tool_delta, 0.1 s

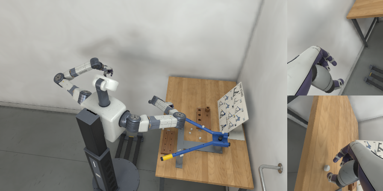R 190 1584 1412, 38 87 -32, 64 0 77, 18, tips 15 24 124, 15 70 125, 6 43 74, -10 40 66, -22 39 59. L -343 1342 1634, 0 100 0, -68 0 -73, 24, tips 15 -19 124, 15 -74 125, 6 -43 74, -10 -40 66, -21 -39 60. Base. Camera 2425, -2 70 72, 100 3 0

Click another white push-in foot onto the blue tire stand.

R506500522500500500501t500500500i500500500m500500500r500500500l501500500 L500500500500500500501t500500500i499500501m500500499r500500500l500500500 B500500500
